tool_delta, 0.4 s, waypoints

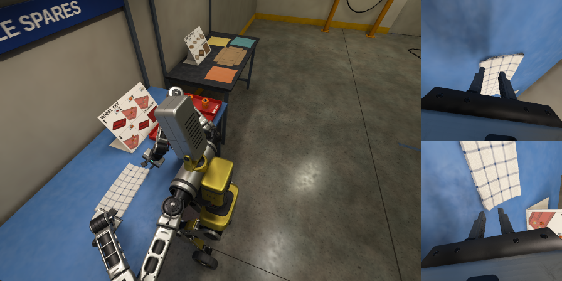R -360 928 654, -51 85 10, -80 -52 31, 28. L -470 929 356, -27 85 46, -84 -44 32, 31. Base. Camera 1005, 0 74 68, 100 0 0

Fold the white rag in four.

R499542514521487544507 L449509511520509538505 B500500500
